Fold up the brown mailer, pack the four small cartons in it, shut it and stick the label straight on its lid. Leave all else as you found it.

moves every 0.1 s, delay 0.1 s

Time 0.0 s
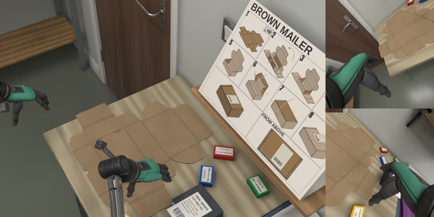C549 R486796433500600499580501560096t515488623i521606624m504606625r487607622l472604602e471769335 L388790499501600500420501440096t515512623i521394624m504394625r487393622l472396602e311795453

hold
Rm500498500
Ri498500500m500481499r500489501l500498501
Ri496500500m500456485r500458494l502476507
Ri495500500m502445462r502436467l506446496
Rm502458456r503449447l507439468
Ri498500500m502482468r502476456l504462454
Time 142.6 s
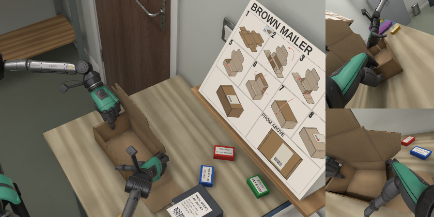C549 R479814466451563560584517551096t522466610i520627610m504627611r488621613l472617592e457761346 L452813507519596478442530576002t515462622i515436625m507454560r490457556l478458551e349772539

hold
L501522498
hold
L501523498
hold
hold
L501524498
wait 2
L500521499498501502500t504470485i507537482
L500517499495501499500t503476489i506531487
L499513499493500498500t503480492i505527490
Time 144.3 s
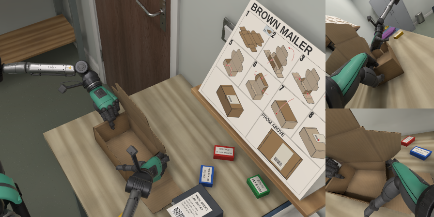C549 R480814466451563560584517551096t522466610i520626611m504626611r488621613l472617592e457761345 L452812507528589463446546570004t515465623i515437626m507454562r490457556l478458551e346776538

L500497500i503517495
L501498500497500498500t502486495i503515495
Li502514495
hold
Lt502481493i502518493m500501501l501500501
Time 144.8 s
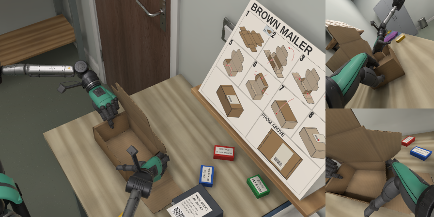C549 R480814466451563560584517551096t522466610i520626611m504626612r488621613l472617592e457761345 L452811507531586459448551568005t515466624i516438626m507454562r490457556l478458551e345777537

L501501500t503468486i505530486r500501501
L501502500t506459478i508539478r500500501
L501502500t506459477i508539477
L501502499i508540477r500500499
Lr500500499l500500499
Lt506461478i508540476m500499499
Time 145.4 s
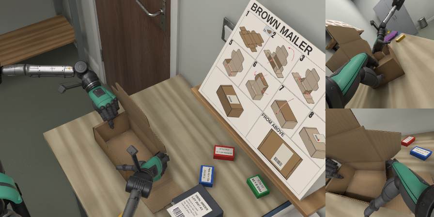C549 R480814466451563560584517551096t522466610i520626611m504626612r488621613l472617592e457761346 L452812507531586459448551568003t515464623i516438626m507455563r490457556l478458551e345777537

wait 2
Lt503479491i504522491
L502499498500500500500t500499500i500500501m500501501
Lt500501500i499499500
L501498498t499500500i499498500
L501497498500500500500t499500499i499498499
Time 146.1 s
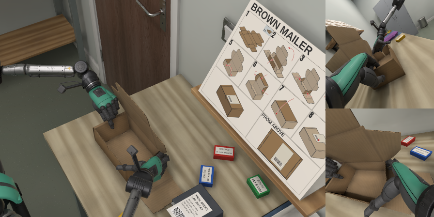C549 R480814466451563560584517551096t522466610i520626611m504626612r488621613l472617592e457761346 L452812507531586460448551568008t515469624i516435626m507455563r490457556l478458551e345777537

L501496500501500501500t500499499i500499499
L500494500t500506499i499494499m500501504r500501504l501502502
L499491500502500502500t501512499i500488499m500501507l501502505
L498485499503500503500t501519499i500482498m500501507r500502507l500501504
L496478499505500504500t500517500i500481498m499500506l500501503
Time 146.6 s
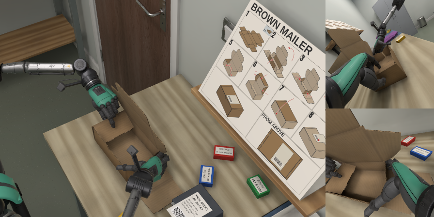C549 R480814466451563560584517551096t522466610i520626611m504626612r488621613l472617592e457761346 L452807506529588462447548570029t515483624i515421625m507457569r490459561l478460555e345774539

L496473499507500505500t500509501i500491500m499500504r500499503l500500502
L496469498509500507500t500502501i500500501r500500502
L496465498511500509500i500505501m500500502r500500502l501500502
L496463497512500510500r500501502
L497475498509500507500t500499500i500502500l500500502
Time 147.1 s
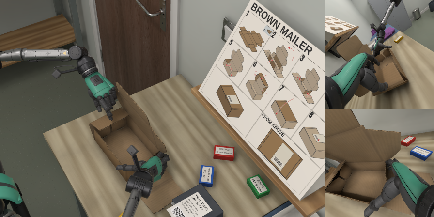C549 R480814466451563560584517551096t522466610i521626611m504626612r488621613l472617592e457761346 L449793505519595476442531576041t515492624i515414625m506457574r490459565l479461557e346766542

Ll500500502
hold
hold
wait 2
L500500499
hold
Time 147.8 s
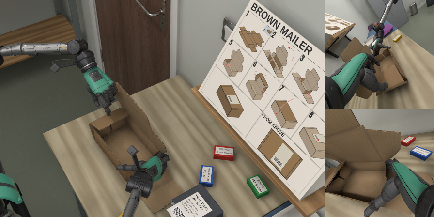C549 R480814466451563560584517551096t522466610i521626611m504626612r488621613l472617592e457761346 L448789505515597481441524577040t515491624i515415625m506457574r490459566l478461559e348761543

L500500499
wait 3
Lt500501500i500499501m500500501
Lt500505500i501494501m500499511r500500504l501501501
Lt500513500i503487500m499488532r499499525l502503513
Lt500518499i505486499m498458546r497474550l499491538
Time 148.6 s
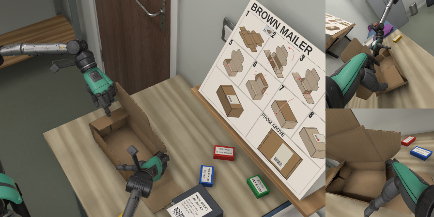C549 R480814466451563560584517551096t522466610i521626611m504626612r488621613l472617592e457761346 L448788505515597481441524577044t515493625i516411626m506457581r490460568l479462560e348761543

Lt500516498i505486498m498445538r497447551l494460547
Li503492499m499455518r498436529l491434528
Li501495499m500473503r500459507
Lt500502500m500487500r501481498l499474495
Lr500493499l501492496
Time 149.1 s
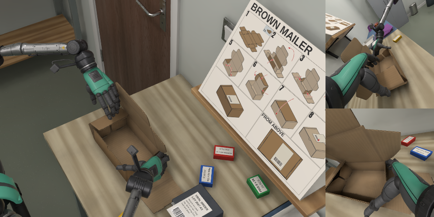C549 R480814466451563560584517551096t522466610i521626611m504626612r488621613l472617592e457761346 L448788505515597481441524577096t515511623i521395624m504400626r487400623l472405607e348761543

Lr500496499l500496498
hold
L500501501t500497501i500507502m500503500r500503500l500503502
L499507504497500498500t500492501i500513501m500509499r500508500l500509505
L498514506494500495500t500489501i500515501m500512499r500512500
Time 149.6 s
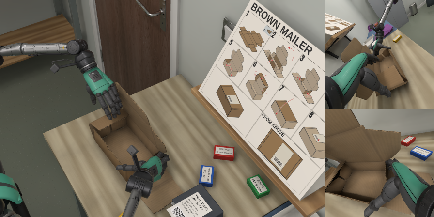C549 R480814466451563560584517551096t522466610i521626611m504626612r488621613l472617592e457761346 L448789505515597481441524577096t515512623i521396624m504394626r487394622l472397603e348761543

L498518507492500494500t500488501i500511500m500511500r500511500l500509504
L499516506493500495500t500488500i500511500m500512500r500512500l500510502
L500515504494500496500t500488500i500510500m500513500r500512500l500505501
L500514502496499497500t500489500i500504500m500511500r500511500l500504500
L500513501497499498500t500496500i500503500m500505500r500505500l500503500
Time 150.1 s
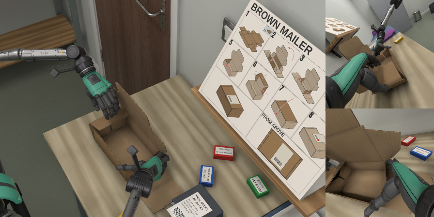C549 R480814466451563560584517551096t522466610i521626611m504626612r488621613l472617592e457761346 L448796507523592470444538573061t515492625i521418626m504415625r488414622l472414609e342767542

L501510500498500499500t500497500m500503500r500503500
L502509499t500496500i500504500m500501500
L503508496t501482498i500510499m500505499
L504508494t500498500i500501500m500501500r500501500
L505507494t500503500i500497500
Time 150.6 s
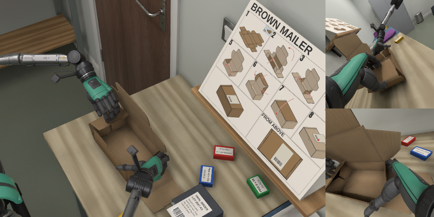C549 R480814466451563560584517551096t522466610i521626611m504626612r488621613l472617592e457761346 L448801506525591468444541572042t515480624i521425625m504421625r488419622l472417610e343770541

L505507494t499510501
L505510494501500501500t499510500
L505513494502500502500t499510501
L505516493503500503500t499510501
L506518492504501504500t499510501
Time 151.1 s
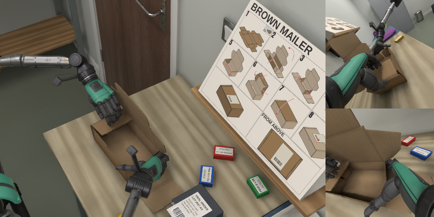C549 R479814466451563560584517551096t522466610i520627610m504627611r488621613l472617592e457761346 L450801504524593471443538573048t516483623i521420625m504420625r488419622l472417610e345769541

L506520492505501505500t499511501
L506522493506501506500t499513501
L505523493505500506500t499516502
L506508496503500502500t500503501
Lt500495500
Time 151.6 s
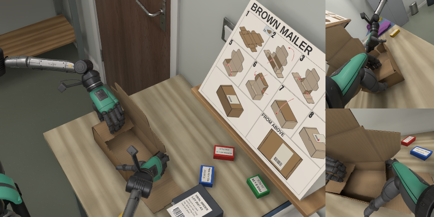C549 R480814466451563560584517551096t523466610i521626611m504626612r488621613l472617592e457761346 L452808501515597480441525577058t514493624i521420625m504420625r488419622l472417610e350769540

Lt500493500
L500500501t500494500
Lt501489499i500507499m500503499r500504500l500504500
Lt502476496i500514498m500507499r500506500l500506500
R500507500 Lt502469493i500517497m500509498
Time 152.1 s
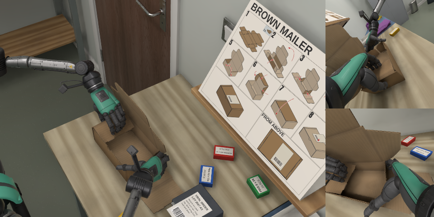C549 R480814466451563560584517551096t523466610i521626611m504626612r488621613l472617592e457761346 L452808501515597481441524577052t515488625i521421625m504420625r488420622l472418610e351768540

Lt501481497i500507499m500504500
Lt501486498i500504500m500505500r500506500l500505500
Lt501493499i500499501m500502501r500507500l500507500
Lt501496499i500497501
L502500497t501492499i500498501
